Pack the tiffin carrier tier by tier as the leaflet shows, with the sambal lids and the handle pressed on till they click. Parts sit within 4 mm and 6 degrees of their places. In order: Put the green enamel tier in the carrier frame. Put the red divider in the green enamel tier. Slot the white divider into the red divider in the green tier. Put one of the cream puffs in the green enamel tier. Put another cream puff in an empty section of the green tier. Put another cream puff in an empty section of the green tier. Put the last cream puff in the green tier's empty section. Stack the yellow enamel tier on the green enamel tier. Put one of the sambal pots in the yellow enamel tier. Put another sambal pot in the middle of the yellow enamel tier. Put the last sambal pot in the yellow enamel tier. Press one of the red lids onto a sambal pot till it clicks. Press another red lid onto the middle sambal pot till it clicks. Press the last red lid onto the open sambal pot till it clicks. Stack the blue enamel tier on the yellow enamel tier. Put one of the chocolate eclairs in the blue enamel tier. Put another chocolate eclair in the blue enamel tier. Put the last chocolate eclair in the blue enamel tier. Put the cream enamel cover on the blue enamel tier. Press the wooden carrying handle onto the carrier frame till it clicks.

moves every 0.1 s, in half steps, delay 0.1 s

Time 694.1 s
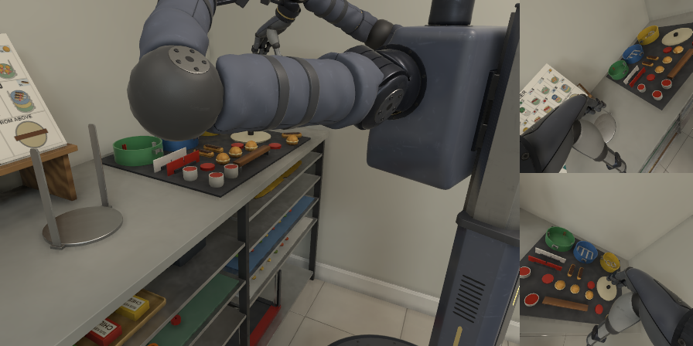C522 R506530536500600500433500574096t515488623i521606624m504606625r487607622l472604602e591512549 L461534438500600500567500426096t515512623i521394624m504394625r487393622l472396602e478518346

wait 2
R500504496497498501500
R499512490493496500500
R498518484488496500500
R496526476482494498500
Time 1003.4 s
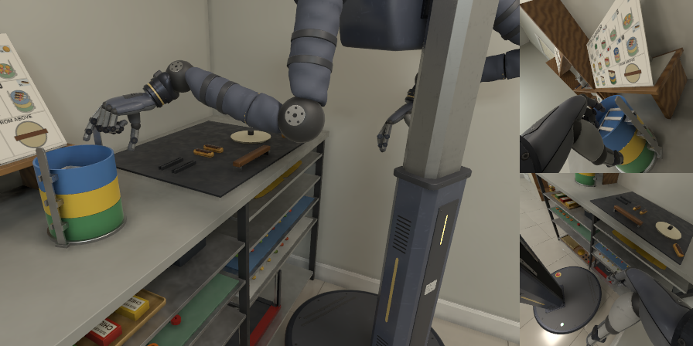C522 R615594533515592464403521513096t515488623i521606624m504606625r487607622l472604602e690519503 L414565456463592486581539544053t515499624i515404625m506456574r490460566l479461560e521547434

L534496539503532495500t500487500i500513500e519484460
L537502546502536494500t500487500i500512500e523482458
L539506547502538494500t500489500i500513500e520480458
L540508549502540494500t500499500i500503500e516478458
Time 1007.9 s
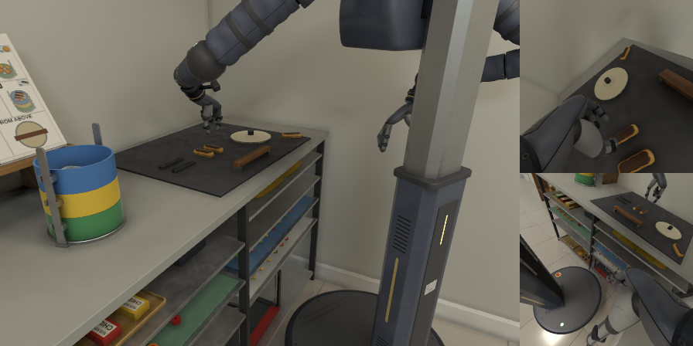C522 R615594533515592464403521513096t515488623i521606624m504606625r487607622l472604602e690519503 L459591567501600500450500414021t515479624i516428625m506456574r491460566l479461560e469524476

L500548500
L500552500502500501500
L500546500
L500534500
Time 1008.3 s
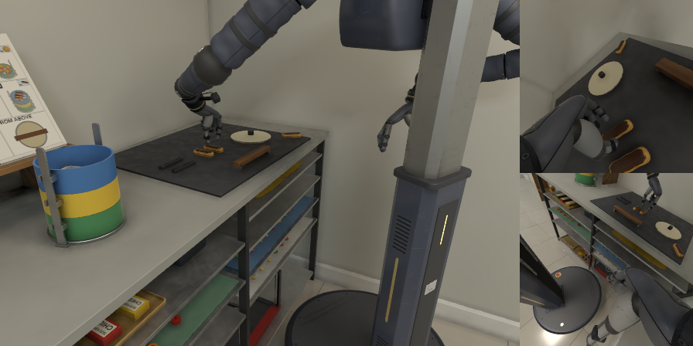C522 R615594533515592464403521513096t515488623i521606624m504606625r487607622l472604602e690519503 L459602567500600500449500414021t515479624i516428625m506456574r491460566l479461560e473528481

L500522500
L500512500
hold
hold
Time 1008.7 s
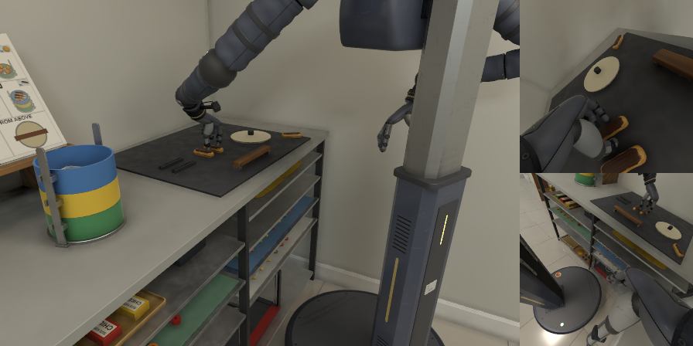C522 R615594533515592464403521513096t515488623i521606624m504606625r487607622l472604602e690519503 L459606567500600500449500414021t515479624i516428625m506456574r491460566l479461560e475529482

Lt500496500i499503500
Lt500495500
Li500504500
Lt500496500i500504500
Lt500497500i500504500
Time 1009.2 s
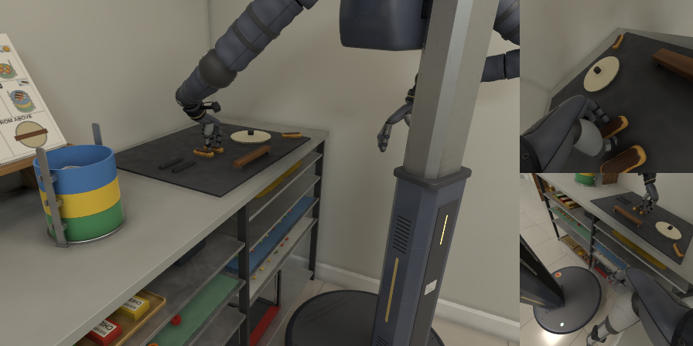C522 R615594533515592464403521513096t515488623i521606624m504606625r487607622l472604602e690519503 L459606567500600500449500414015t515474624i515431625m506457574r491460566l479461560e475528482

Lt500497500i500504500
Lt500496500i500504500
Li500499500
Li500503499
Lt500496499i501506499m500500497r500500497l500500497
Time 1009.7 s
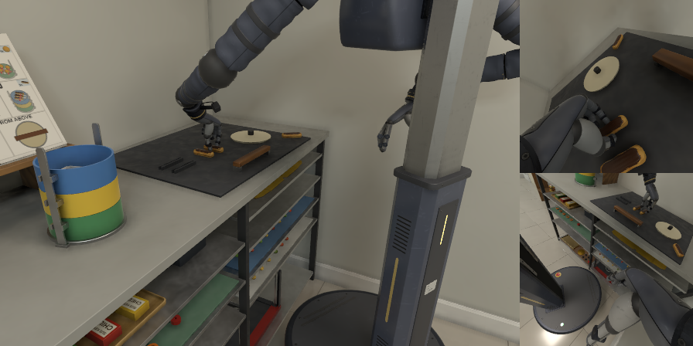C522 R615594533515592464403521513096t515488623i521606624m504606625r487607622l472604602e690519503 L459606567500600500449500414010t515470625i515433626m506457574r491460566l479461560e475528482

L500498500l501500497
L500488500t500495499i501507499m500500497r500500497
L500474500t500494498m500500497r499500497l501499498
L500460500m500500497l500500498
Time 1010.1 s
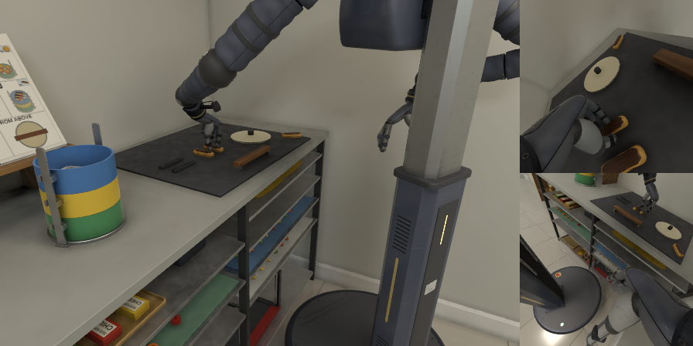C522 R615594533515592464403521513096t515488623i521606624m504606625r487607622l472604602e690519503 L459605567500600500449500414010t515471625i516436626m506456571r491460563l479461557e474528482

L500450500m500500497r500499498l500500498
L500448500
L500454500
L500464500t501494499m500500499r499499499l500499499
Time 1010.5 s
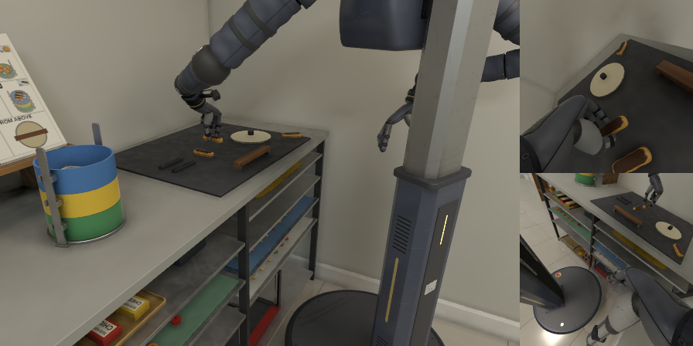C522 R615593533515592464403521513096t515488623i521606624m504606625r487607622l472604602e690519503 L459594567499600500449500414010t515471624i516436626m506456567r490459560l479461554e470525477

L500476500
L502488501
hold
hold
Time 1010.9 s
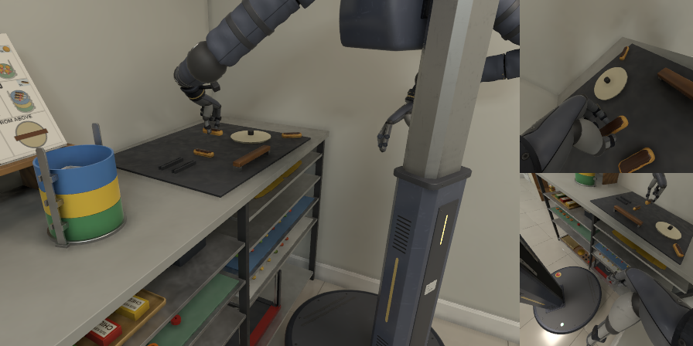C522 R615594533515592464403521513096t515488623i521606624m504606625r487607622l472604602e690519503 L459590567500600500449500414010t515471624i516436626m506456567r490459559l478460554e469524476

hold
hold
Le515516503
Le529532507
Le535536508
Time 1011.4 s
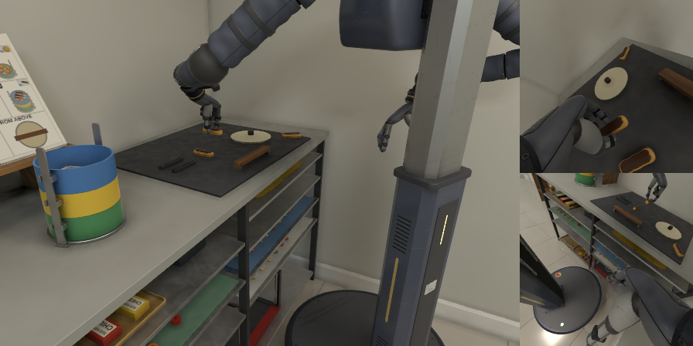C522 R615594533515592464403521513096t515488623i521606624m504606625r487607622l472604602e690519503 L459590567500600500449500414010t515471624i516436626m506456567r490459559l478460554e472527476

L500500500e536532511
Le536530514
Le537530517
Le539528521
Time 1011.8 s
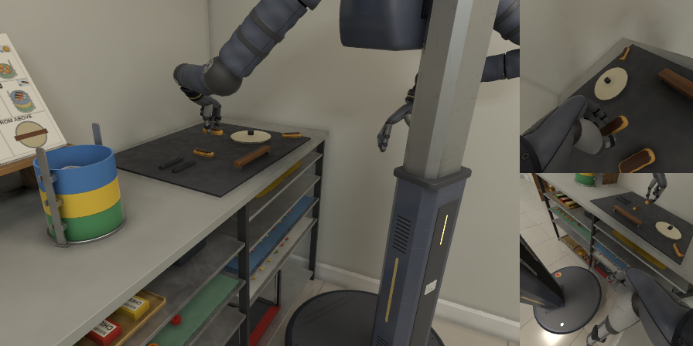C522 R615594533515592464403521513096t515488623i521606624m504606625r487607622l472604602e690519503 L459590567500600500449500414010t515471624i516436626m506456567r490459559l478460554e480534479

Le540526523
Le539522525
hold
hold
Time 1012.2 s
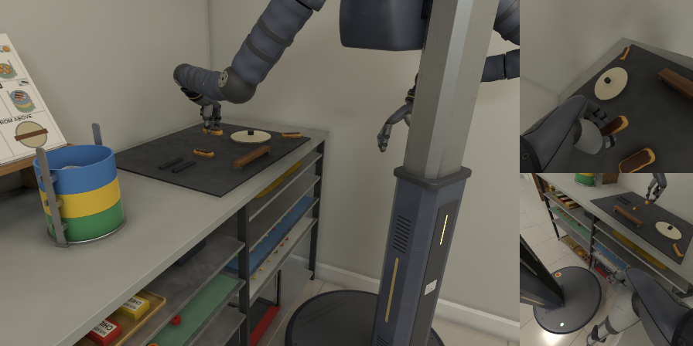C522 R615594533515592464403521513096t515488623i521606624m504606625r487607622l472604602e690519503 L459590567500600500449500414010t515471624i516436626m506456567r490459559l478460554e486538483

Le505502503
hold
hold
L502496482499494502500
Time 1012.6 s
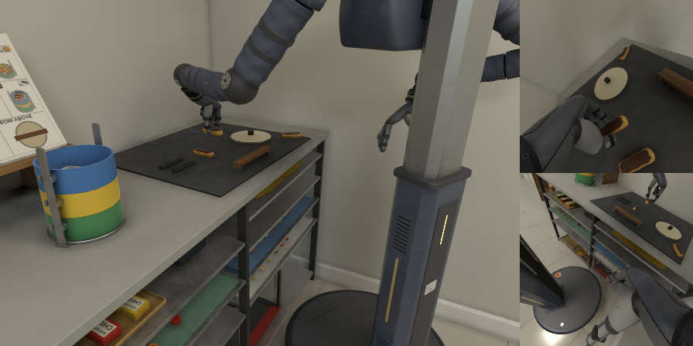C522 R615593533515592464403521513096t515488623i521606624m504606625r487607622l472604602e690519503 L459590567500600500449500414010t515471624i516436626m506456567r490459559l478460554e488539484

L501490462499488502500
L500484438500480500500
L499480421501472498500
L499478406501466498500
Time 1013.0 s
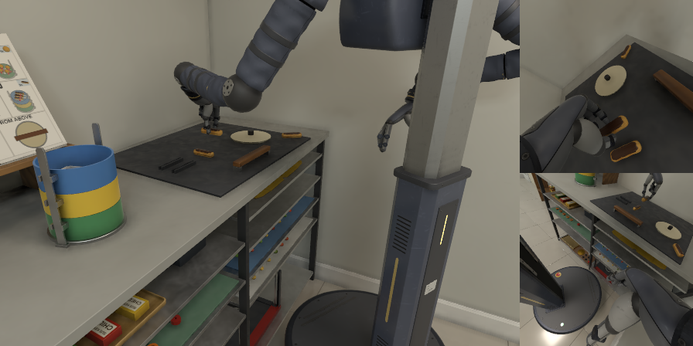C522 R615594533515592464403521513096t515488623i521606624m504606625r487607622l472604602e690519503 L459587555499600500462500408010t515471624i516436626m506456567r490459559l478460554e491543469

L499476399500464500500
L495474397498462499500e542512401
L494474396498462499500e546506411
L491476399498462499500t502494499i500506498e547502416
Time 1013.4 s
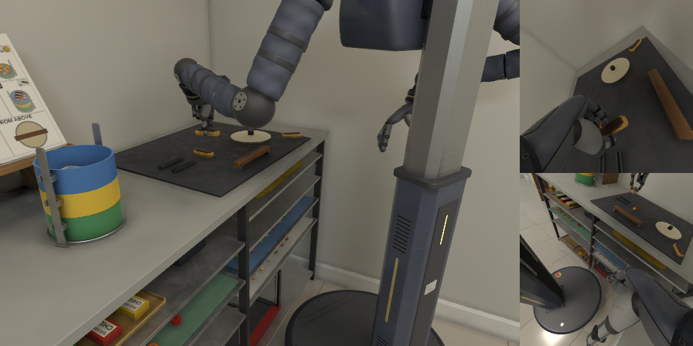C522 R615593533515592464403521513096t515488623i521606624m504606625r487607622l472604602e690519503 L458581533499600500489500401010t515471624i516436626m506456567r490459559l478460554e500546448

L489476400500462500500e548496422
L486474400500462500500e548494429
L483474401498462499500e547492438
L478474405498462499500e545490448
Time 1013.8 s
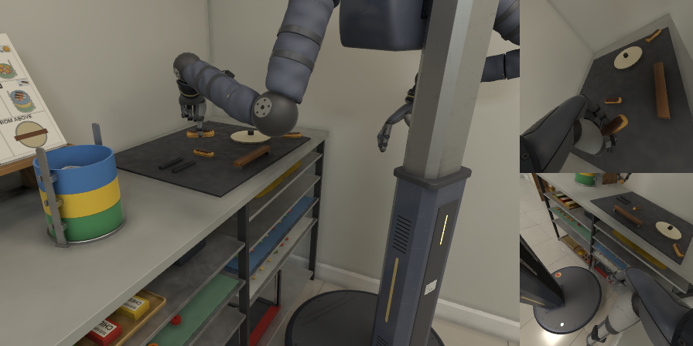C522 R615594533515592464403521513096t515488623i521606624m504606625r487607622l472604602e690519503 L455576512499600500517500401010t517471625i515436625m506456567r490459559l478460554e510544432

L474474407498462499500e543488456
L470476407498462499500e540490464
L467476407498462499500
L462474411498462499500
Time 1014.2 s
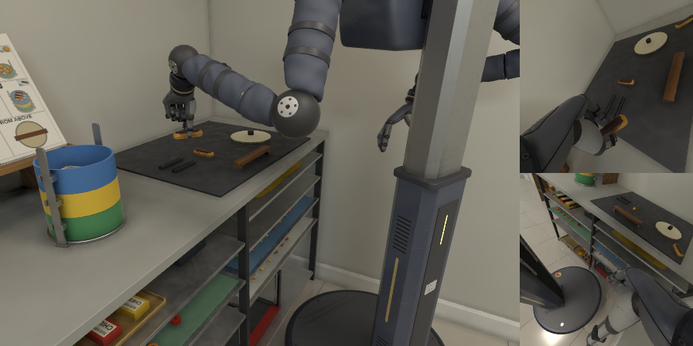C522 R615594533515592464403521513096t515488623i521606624m504606625r487607622l472604602e690519503 L449570492500600500544500410010t517471625i515436625m506456567r490459559l478460554e519542424

L457474415497462501500t499494499
L450474420499462502500
L443474423500462500500
L435474424500462500500
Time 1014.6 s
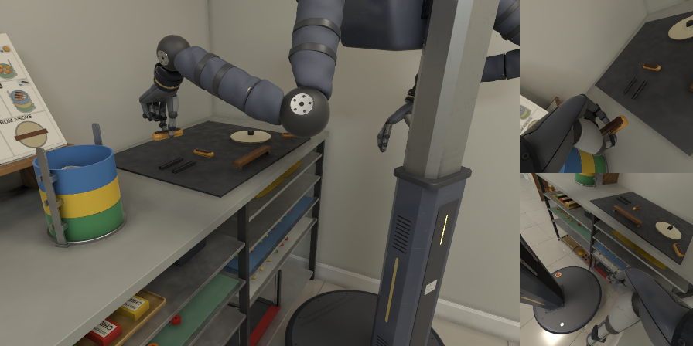C522 R615594533515592464403521513096t515488623i521606624m504606625r487607622l472604602e690519503 L440565476500600500565500424010t516471625i515436625m506456567r490459559l478460554e521541421

L426474426497462501500
L420476432497462501500e457496508
L416478434500462500500
L415484436500462500500
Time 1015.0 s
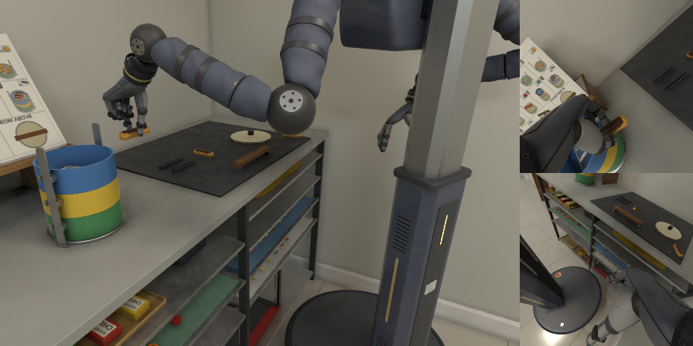C522 R615594533515592464403521513096t515488623i521606624m504606625r487607622l472604602e690519503 L424560461500600500584500445010t516471625i515436625m506456567r490459559l478460554e514539421

L415492436499462502500
L416508434499462502500
L422526440497464501500
L441546455497474501500
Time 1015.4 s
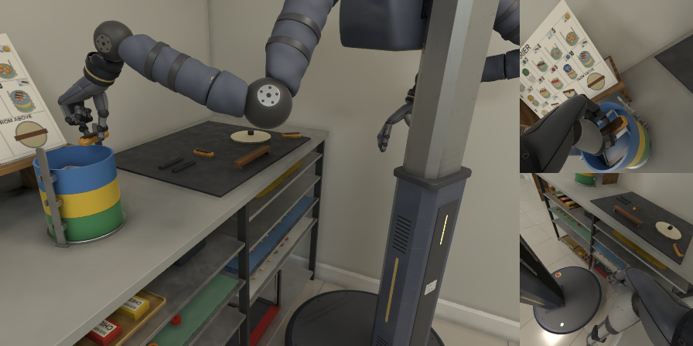C522 R615593533515592464403521513096t515488623i521606624m504606625r487607622l472604602e690519503 L404561445501600500597499474010t515471625i515436625m506456567r490459559l478460554e501537424

L464558472499484502500
L483552486499492502500
L495538497
L500520500
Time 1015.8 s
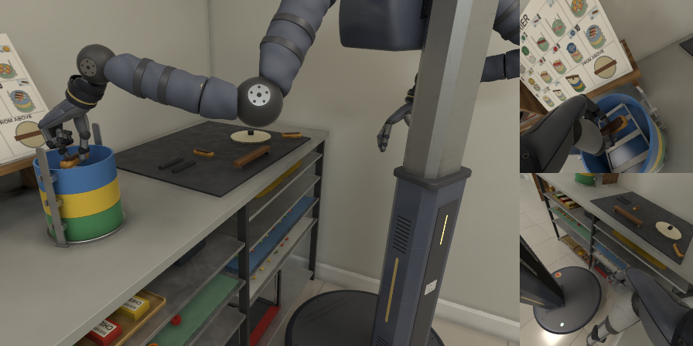C522 R615593533515592464403521513096t515488623i521606624m504606625r487607622l472604602e690519503 L399570441501600500598499482010t515471625i515436625m506456567r490459559l478460554e499537426

hold
hold
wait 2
L502508501
L502516501
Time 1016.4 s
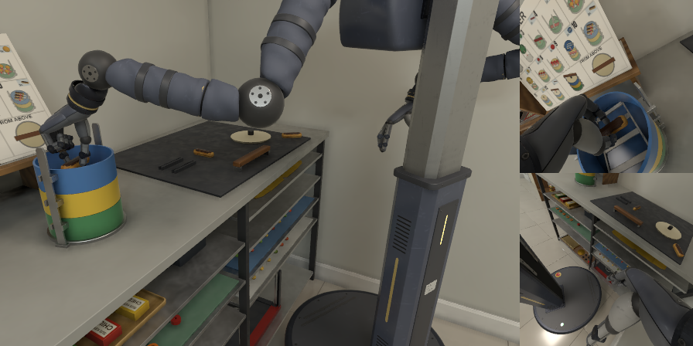C522 R615593533515592464403521513096t515488623i521606624m504606625r487607622l472604602e690519503 L399572441500600500598500481010t515471625i515436625m506456567r490459559l478460554e500538427

L502520501
L501516503
L500516500
L500514500t500495498i501504499
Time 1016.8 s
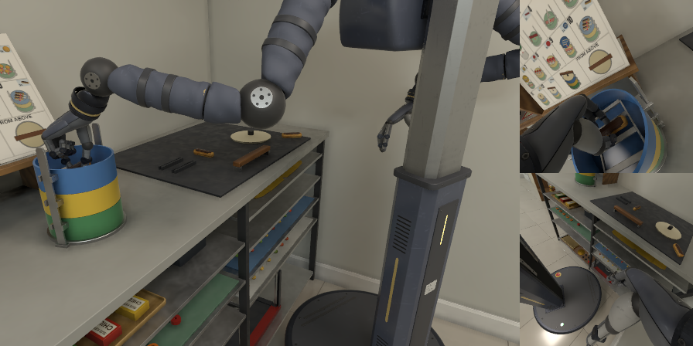C522 R615593533515592464403521513096t515488623i521606624m504606625r487607622l472604602e690519503 L399576441500600500598500481010t515471625i515436625m506456567r490459559l478460554e501539428

L500508500t500498500i500501500
Lt500501500i500499500
Lt500502500i500498500
Lt500503500i500498500
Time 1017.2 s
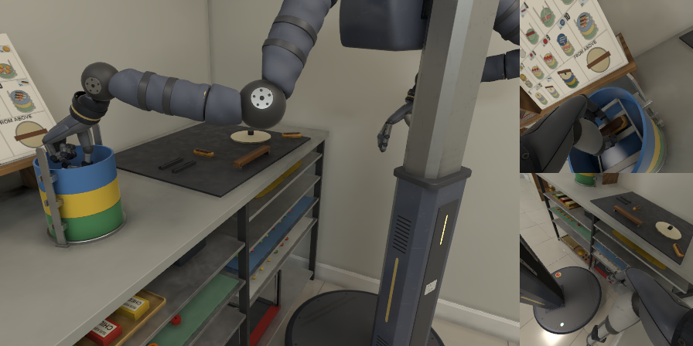C522 R615594533515592464403521513096t515488623i521606624m504606625r487607622l472604602e690519503 L399577441500600500598500481012t515472625i515434625m506456567r490459559l478460554e501539428

Lt500502500
hold
Li499498500
hold
Li500499500
hold
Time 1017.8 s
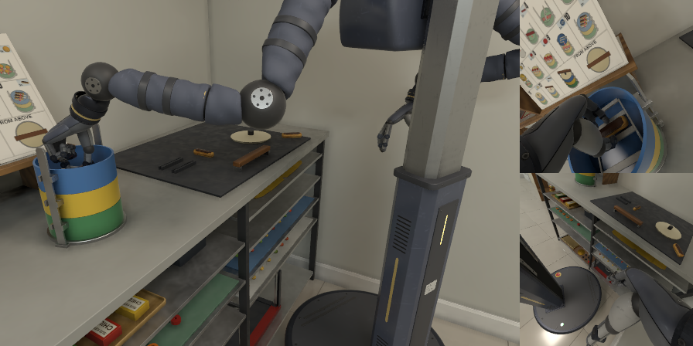C522 R615594533515592464403521513096t515488623i521606624m504606625r487607622l472604602e690519503 L399577441500600500598500481015t515474625i515432625m506456567r490459559l478460554e501539428

L500498500t500505500i500496500m500500501r500500501l500500501
L502482501i500494500m500500502r500500502l500500502
L502460501i500496500m500500502
L503434507i500499500m500500506r500500502l500500502
L507414514502502501500i500501500r500500502
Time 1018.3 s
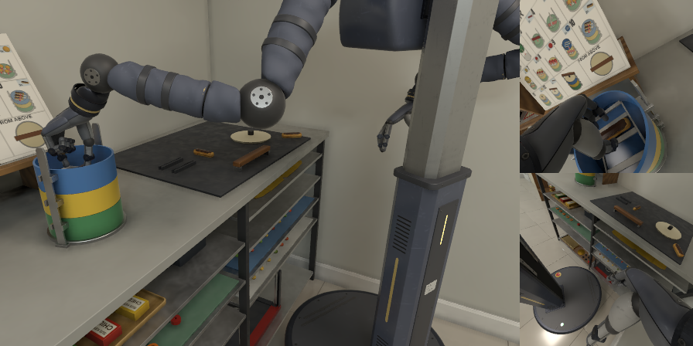C522 R615593533515592464403521513096t515488623i521606624m504606625r487607622l472604602e690519503 L399572441500600500598500482022t515479625i515427625m506456569r490459561l478460556e501538427

L515402529502506501500m500500504r500500502l500500502
L524404544500508500500r500500502
L537418564499512502500t500499500r500500502
L545438581501516503500l501500501
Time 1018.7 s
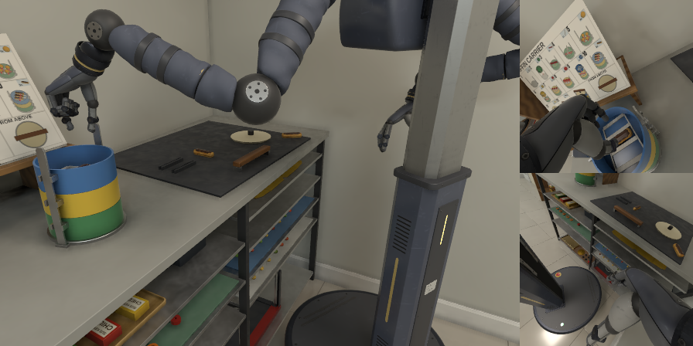C522 R615593533515592464403521513096t515488623i521606624m504606625r487607622l472604602e690519503 L404550451498600500597502476022t515479625i515428625m506457574r490459564l478460558e498535425

L552462593502518501500r500501501
L555482600502518501500r500501501
L558500602502520501500l500501501
L556510601503520502500
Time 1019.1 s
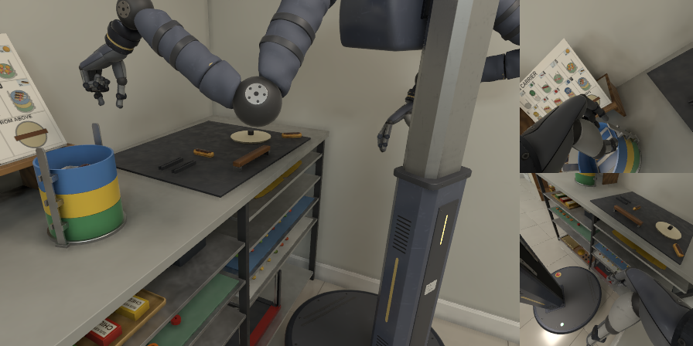C522 R615594533515592464403521513096t515488623i521606624m504606625r487607622l472604602e690519503 L416545471496600501593504463021t515478625i515428625m506457574r490460565l478460559e499538428

L556514601503520502500
L556516601503518502500l501500500
L557516599502518501500
L558516597502520501500
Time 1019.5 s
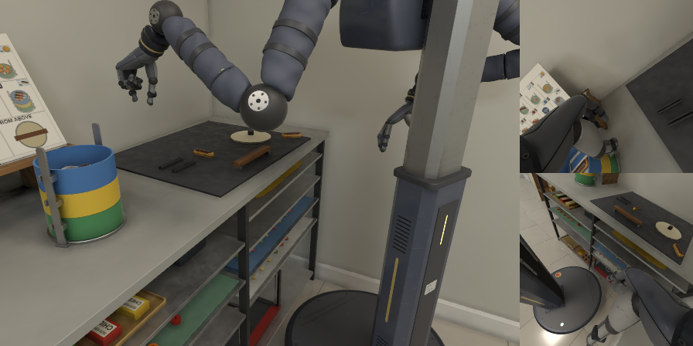C522 R615593533515592464403521513096t515488623i521606624m504606625r487607622l472604602e690519503 L427548490495600503588506452021t515478625i515428625m506457574r490460566l478461559e502541432

L560516598502520504500
L563516598503520502500
L564516596503520502500
L565514595503518502500
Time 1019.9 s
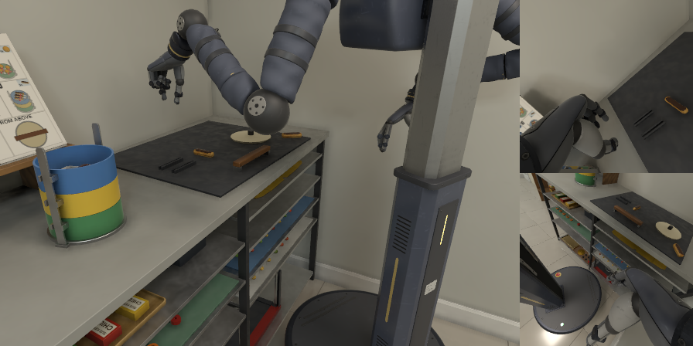C522 R615593533515592464403521513096t515488623i521606624m504606625r487607622l472604602e690519503 L441552514493600505578508438021t515478625i515428625m506457574r490460566l479461559e504545440

L566516593503518502500
L567516591503520502500e517518547
L570516591503520502500
L573516590503520502500
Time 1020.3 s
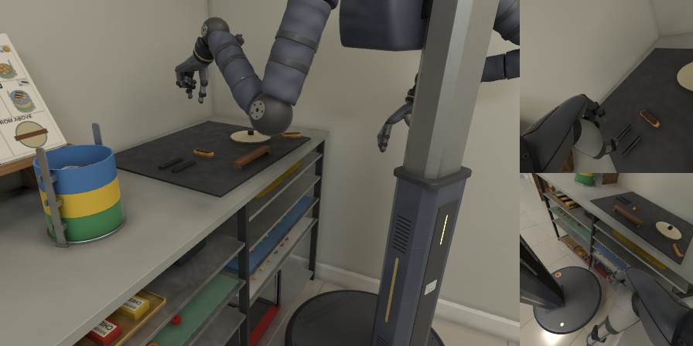C522 R615594533515592464403521513096t515488623i521606624m504606625r487607622l472604602e690519503 L456555534492599508569511428021t515478625i515428625m506457574r490460566l479461559e507549450

L575516587503520502500
L576516585503518502500
L576514585504518500500
L577516583503520499500
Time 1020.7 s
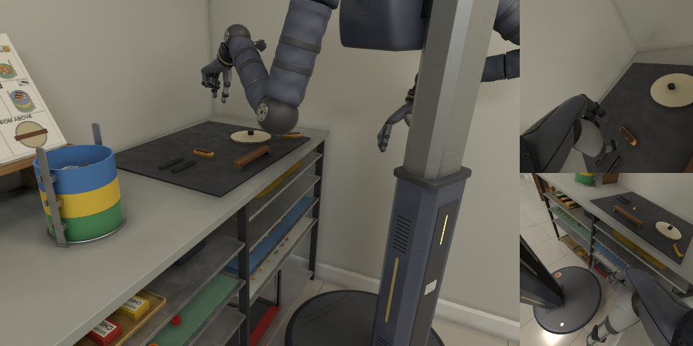C522 R615593533515592464403521513096t515488623i521606624m504606625r487607622l472604602e690519503 L470558550492599510559513421021t515478625i515428625m506457574r490460566l479461559e510551458

L580516583503520502500e497500538
L582516579503520502500e475492531
L581516577503518502500e477492535
L581516577504518500500e483492544
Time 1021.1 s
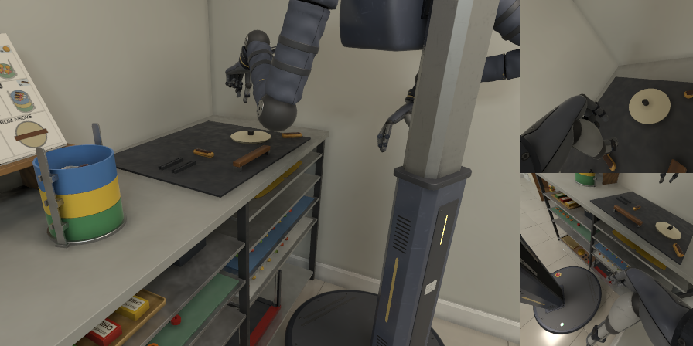C522 R615593533515592464403521513096t515488623i521606624m504606625r487607622l472604602e690519503 L489562570492599513546515412021t515478625i515428625m506457574r490460566l479461559e509551469

L586516577503520499500e486490548
L586516577503520499500e475484553
L584516576504520500500e465478558
L583520575504518500500e461474563
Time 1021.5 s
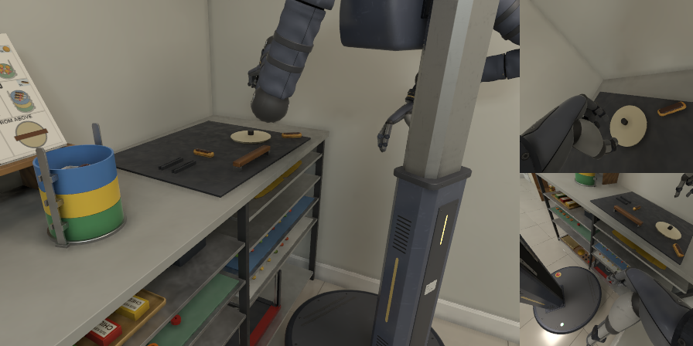C522 R615594533515592464403521513096t515488623i521606624m504606625r487607622l472604602e690519503 L508565587494598516532518407021t515478625i515428625m506457574r490460566l479461559e504547481

L581528574503518499500e472472565
L578536572503518499500e502480563
L574550567504516498500e528490552
L571562560504516498500
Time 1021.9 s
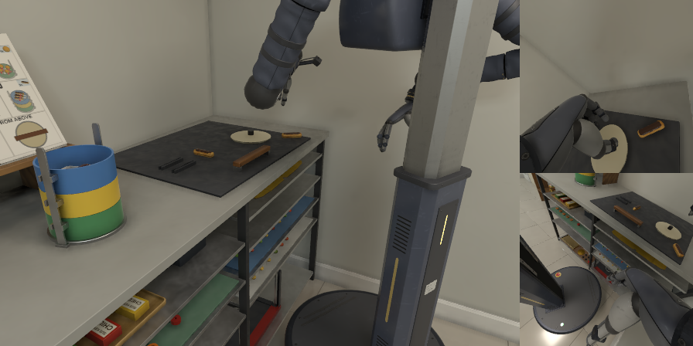C522 R615593533515592464403521513096t515488623i521606624m504606625r487607622l472604602e690519503 L523572601495598518521519404021t515478625i515428625m506457574r490460566l479461559e502544492

L552570545503512499500
L532572528503508499500
L513558513
L502540504
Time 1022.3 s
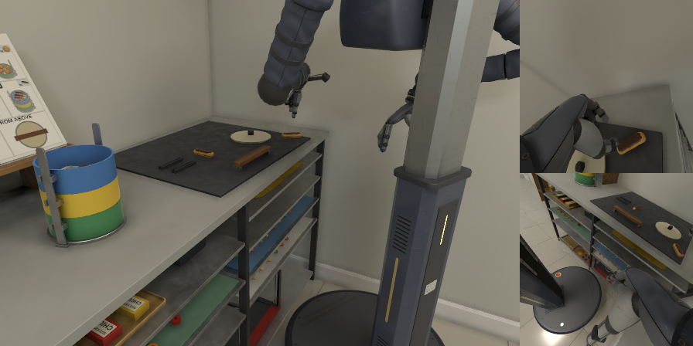C522 R615594533515592464403521513096t515488623i521606624m504606625r487607622l472604602e690519503 L533587610497598520513520403021t515478625i515428625m506457574r490460566l479461559e511543500

L500520500
hold
hold
hold
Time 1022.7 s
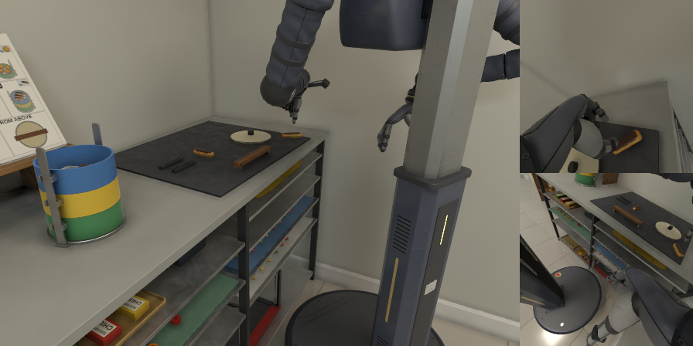C522 R615594533515592464403521513096t515488623i521606624m504606625r487607622l472604602e690519503 L533590610497598521514521403021t515478625i515428625m506457574r490460566l479461559e512543500

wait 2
L498512499
L498526499
L498542499
L498550499
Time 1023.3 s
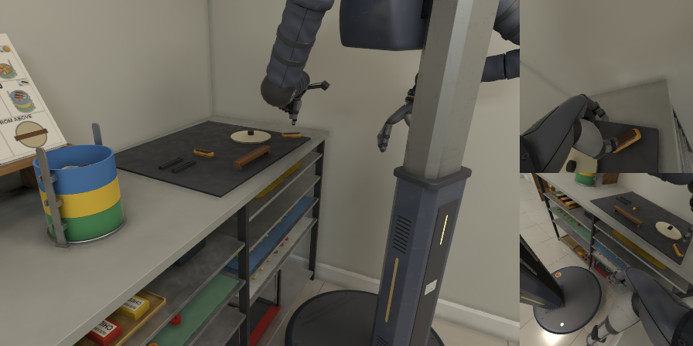C522 R615594533515592464403521513096t515488623i521606624m504606625r487607622l472604602e690519503 L533594610497598521514521403021t515478625i515428625m506457574r490460566l479461559e513544500

L498550499
L498546499
L499536497
L501524498
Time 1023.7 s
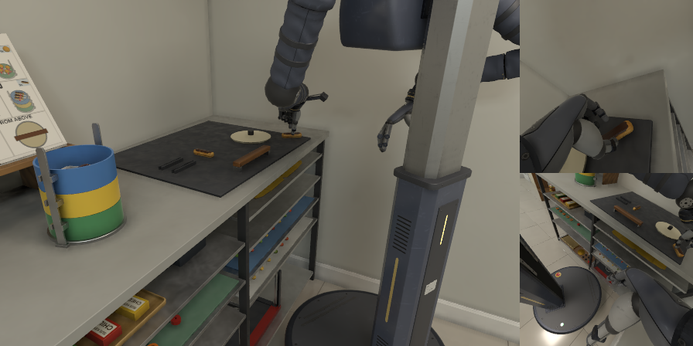C522 R615594533515592464403521513096t515488623i521606624m504606625r487607622l472604602e690519503 L532604610497598520514521403021t515478625i515428625m506457574r490460566l479461559e516544500

L500512500
L500504500
hold
Lt500495500i500504500
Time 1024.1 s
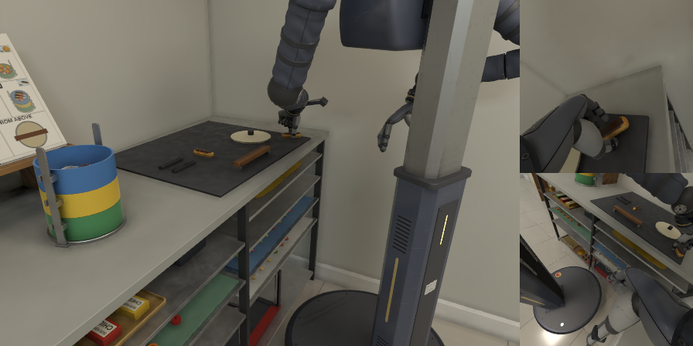C522 R615593533515592464403521513096t515488623i521606624m504606625r487607622l472604602e690519503 L533606609497598521514521403020t515478625i515428625m506457574r490460566l479461559e517544501

Lt500494500i500505500
Lt500494500i500505500
Lt500495500i500505500
Lt500495500i500505500
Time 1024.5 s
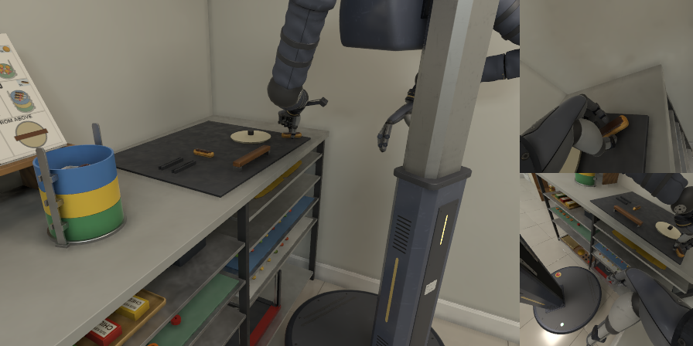C522 R615594533515592464403521513096t515488623i521606624m504606625r487607622l472604602e690519503 L532606609497598521514521403011t515471625i515433626m506457574r490460566l479461559e517544500

Lt500498500i500503500
Lt500496499i501504499
Lt500494498i501506498m500500497r500500497l500500498
L500498500t500492498i501508498
L500488500m500500497r500500497l500500497
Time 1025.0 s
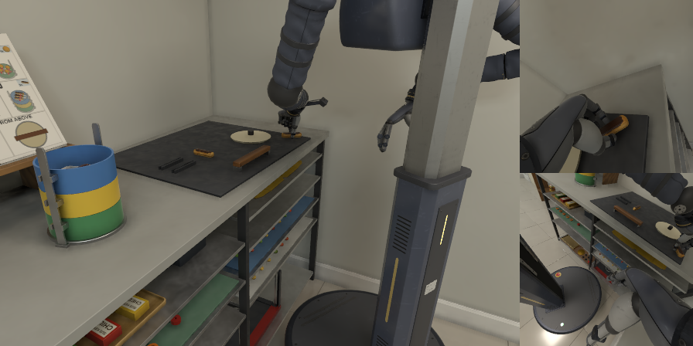C522 R615594533515592464403521513096t515488623i521606624m504606625r487607622l472604602e690519503 L532606609497598521514521403009t515470625i515435625m507457571r490460563l479460558e517544500

L500474500m500500497r500500497e484498499
L500458500m500500497l501499498
L500450500
L499448502t501493498m500499498r500499498l500499498
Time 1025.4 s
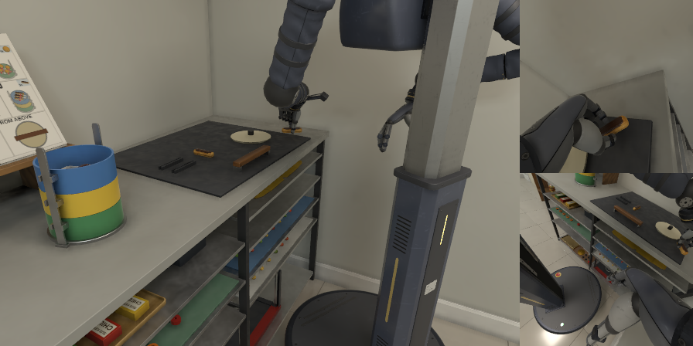C522 R615594533515592464403521513096t515488623i521606624m504606625r487607622l472604602e690519503 L532599609497598521514521403009t515470625i515435625m507456568r490460561l479460555e514544499

L499452502
L500464500
L500478500
L500490500
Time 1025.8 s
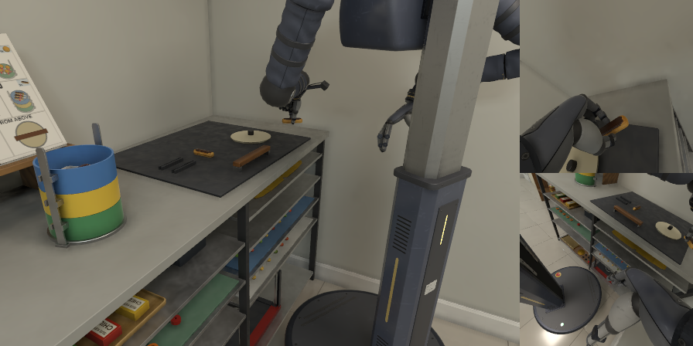C522 R615594533515592464403521513096t515488623i521606624m504606625r487607622l472604602e690519503 L533591609497598521514521403010t515470624i515435625m507455567r490459559l478459554e512544499

hold
hold
L500478500
L498454499
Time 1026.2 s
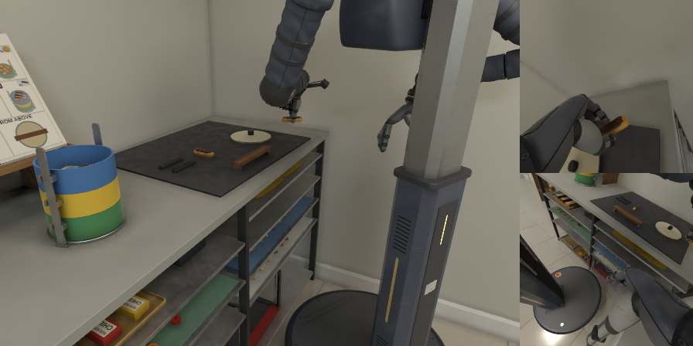C522 R615594533515592464403521513096t515488623i521606624m504606625r487607622l472604602e690519503 L533589610497598521514521403010t515470624i515435625m507455567r490459559l478459554e511543499

L492426495
L487408487499498502500
L474396478499494502500e463488498
L460394467500490500500
